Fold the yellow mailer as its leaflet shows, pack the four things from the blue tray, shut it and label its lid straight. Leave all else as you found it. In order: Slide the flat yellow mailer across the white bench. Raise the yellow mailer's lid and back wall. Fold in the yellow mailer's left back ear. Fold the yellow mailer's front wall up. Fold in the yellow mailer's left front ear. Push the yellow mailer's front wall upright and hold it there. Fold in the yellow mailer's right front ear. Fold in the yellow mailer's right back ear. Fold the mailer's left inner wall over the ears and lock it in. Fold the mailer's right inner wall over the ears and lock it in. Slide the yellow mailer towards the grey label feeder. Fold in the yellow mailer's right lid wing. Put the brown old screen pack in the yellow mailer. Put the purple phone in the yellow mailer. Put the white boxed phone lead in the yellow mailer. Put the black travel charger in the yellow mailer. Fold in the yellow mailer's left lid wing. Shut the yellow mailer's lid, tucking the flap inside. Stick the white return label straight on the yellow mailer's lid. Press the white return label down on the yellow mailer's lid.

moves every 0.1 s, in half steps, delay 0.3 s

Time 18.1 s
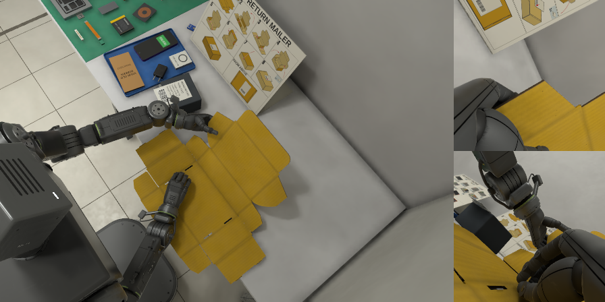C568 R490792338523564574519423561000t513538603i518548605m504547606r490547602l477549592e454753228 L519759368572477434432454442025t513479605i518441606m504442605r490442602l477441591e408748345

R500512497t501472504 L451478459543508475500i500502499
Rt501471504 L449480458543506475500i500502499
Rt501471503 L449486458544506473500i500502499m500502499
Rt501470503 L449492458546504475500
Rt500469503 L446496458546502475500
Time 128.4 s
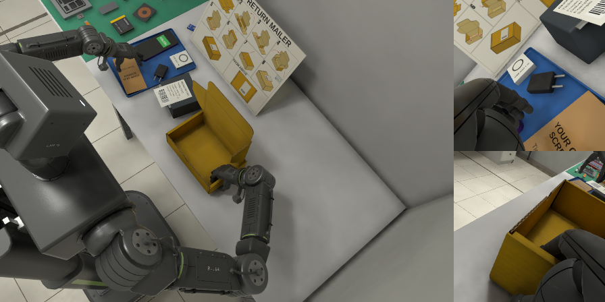C568 R523789332480596480429500571018t513524605i517554606m503554605r489555602l477556592e534725258 L441780438501600500410501456065t513500605i517423606m503422605r489422602l478424591e359718390

L500498500t500491500i500504500m500503500
Lt500501500i500503500m500501500
Lm500499500
hold
hold
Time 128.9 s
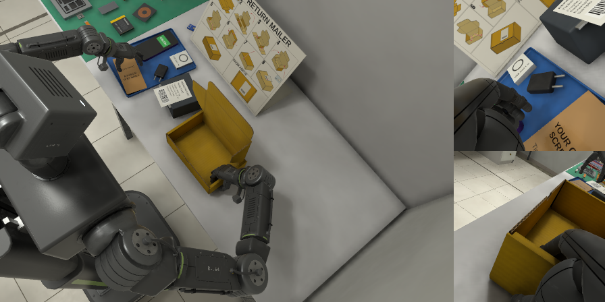C568 R523789332480596480429500571018t513524605i517554606m503554605r489555602l477556592e534725258 L441780438501600500410501456060t513495605i517421606m503423605r489422602l477421590e359718390

hold
L496506502500502500500t500503500i500497500m500497500r500497500l500497499
L492512509t500504500i500496500m500496500r500496500l500496498
L490518513t500504500i500495500m500496500r500495500l500496498
L489520514t500503500m500496500r500496500
L488522516t500504500i500496500m500496500r500496500l500495498
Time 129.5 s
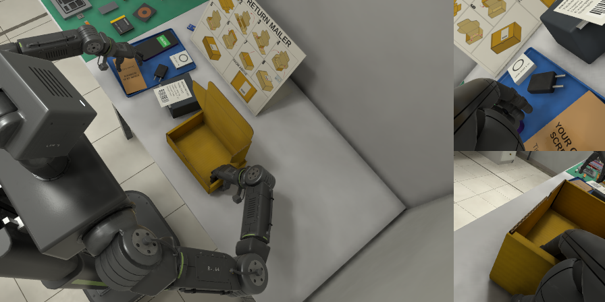C568 R523789332480596480429500571018t513524605i517554606m503554605r489555602l477556592e534725258 L441781438501600500410501457067t513501605i517421606m503421605r489421602l477420590e359718390

L488522516m500496500r500497500
L488522516t500504499i500496499m500496500r500496500l499495497
L489522514m500497500
L492524509
L494526503l500499500
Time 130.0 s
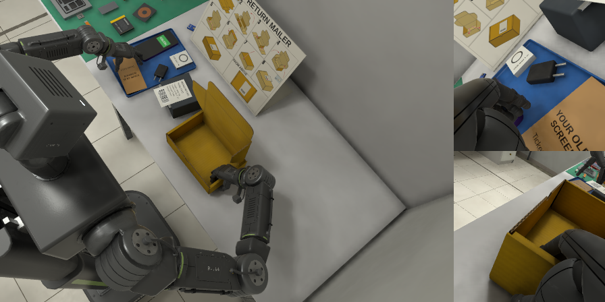C568 R523789332480596480429500571018t513524605i517554606m503554605r489555602l477556592e534725258 L439785441501600500410501457079t512506605i517415605m503415605r489415602l477416588e360718391

L499526501
L499526499
L499520499
hold
L497514497501502499500t501494502
